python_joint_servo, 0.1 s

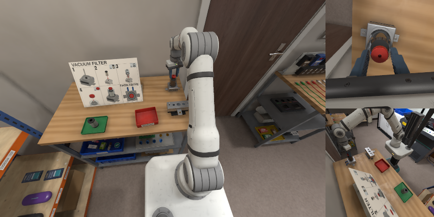R joints 0 41 75 0 64 -16, 700 0 132, 0 0 -100, -27 96 0, 40. Torso joints 483. Camera -2 143 657, 61 -5 -79, -9 -100 0
arm.servo_j([-0.001, 0.712, 1.307, -0.003, 1.122, -0.275])
arm.gripper.move(0.040)
torso.move(0.483)

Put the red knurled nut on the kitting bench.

arm.servo_j([0.000, 0.713, 1.306, -0.002, 1.124, 0.235])
